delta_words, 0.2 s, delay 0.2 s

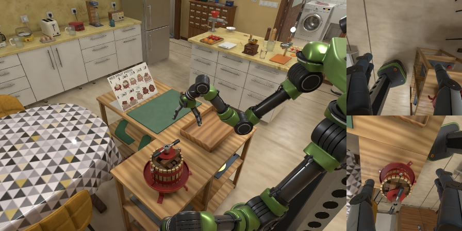R 93 743 948, 2 100 -9, 93 -5 -36, 126, tips 0 -75 146, 12 74 147, -12 74 147. L 21 857 343, 5 100 -7, -74 8 67, 126, tips 0 75 145, 12 -74 147, -12 -74 147. Base. Camera 1844, 1 60 80, 100 -2 0

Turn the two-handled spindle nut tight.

R right 0 close 1t500500500i500500501m500500500 L right 13 down 13 near 37 tipnear 1 ccw 5 close 1t500500500i500500500m500500500 B500500500
